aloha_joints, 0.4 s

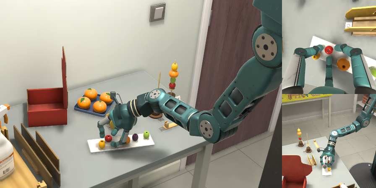R joints -14 17 66 60 -51 91, 547 223 32, 31 28 -91, -25 -90 -36, 37, tips 0 -27 153, 23 13 153, -23 13 153. Torso joints 726. Camera -673 700 1047, 76 -36 -54, -39 -92 7
[-0.246, 0.297, 1.153, 1.043, -0.884, 1.583, 0.25, 0.000, -0.027, 0.153, 0.023, 0.013, 0.153, -0.023, 0.013, 0.153, 0.726]

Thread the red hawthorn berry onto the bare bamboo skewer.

[-0.246, 0.296, 1.154, 1.043, -0.884, 1.582, 0.15, 0.000, -0.020, 0.153, 0.016, 0.009, 0.153, -0.016, 0.009, 0.153, 0.726]
